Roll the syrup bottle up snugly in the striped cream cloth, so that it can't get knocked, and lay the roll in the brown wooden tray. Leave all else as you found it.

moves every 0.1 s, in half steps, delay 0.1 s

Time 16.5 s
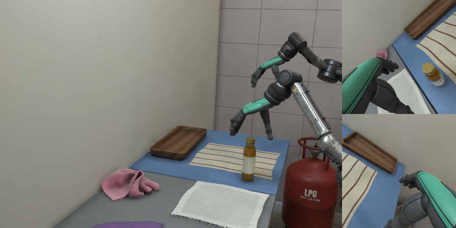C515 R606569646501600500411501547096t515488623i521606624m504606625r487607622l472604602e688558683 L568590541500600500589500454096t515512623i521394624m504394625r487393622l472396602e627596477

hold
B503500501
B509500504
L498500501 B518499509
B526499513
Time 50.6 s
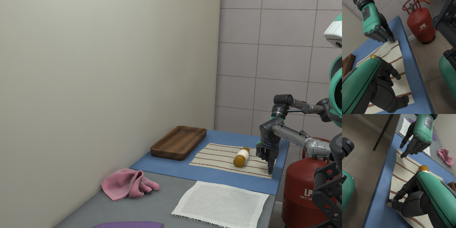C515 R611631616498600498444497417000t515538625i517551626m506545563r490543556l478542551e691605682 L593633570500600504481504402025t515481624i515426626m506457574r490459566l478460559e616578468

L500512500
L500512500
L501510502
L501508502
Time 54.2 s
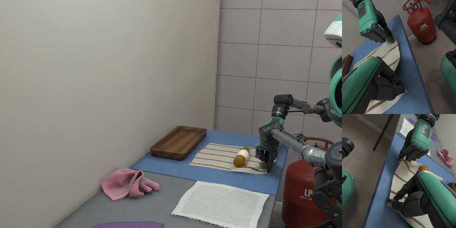C515 R611631616498600498444497417000t515538625i517551626m506545563r490543556l478542551e691605682 L594637576501600504481504402000t514458625i517449625m506457571r490460563l479460557e616587473

L498506492t502516500i499483500m500500503r500500502l500500502
L498506492t501521501i498477501m500500504
L498506492t501524501i499479500m500500502r500500502
L499506489t500522500i499488499
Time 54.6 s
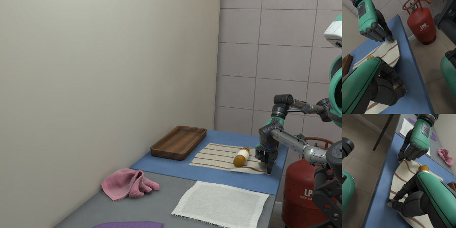C515 R611631616498600498444497417000t515538625i517551626m506545563r490543556l478542551e691605682 L594637575501600505481505402003t515464623i516437626m506457573r490460565l479460559e616586472

L499508489t500519500i500498499
L499508489t500516500i500501500
L497508490t500504501i500501500
L497508490t500491501i500506499m500500499r500500499l500500499
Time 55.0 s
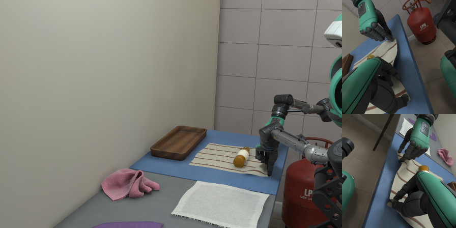C515 R611631616498600498444497417000t515538625i517551626m506545563r490543556l478542551e691605682 L594637573501600504481504402024t515480622i515426625m506457574r490460566l479460559e616584471

L497508490t501482499i501513498m500500497r500500497l500500497
L500508491498502501500t501480497i502516496
L500508496497502499500t501483497m500500497r500500497
L500504500497500499500t500493499i500504499m500500497r500500497l501499498
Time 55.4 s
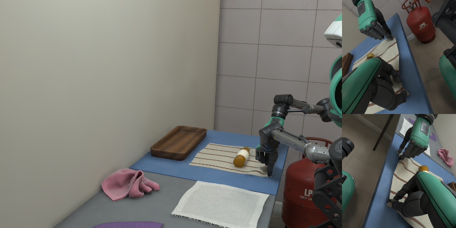C515 R611631616498600498444497417000t515538625i517551626m506545563r490543556l478542551e691605682 L593638571500600503481503402005t516467622i516438623m506457572r490460564l478460557e617582470

Lt499502502i499497502m500500497l501499498
L500504500t499505503i499495503m500500497r500500497l501499498
L500506500t499505502m500500497r500500497l500500498
Lt499505502m500499498r500499498
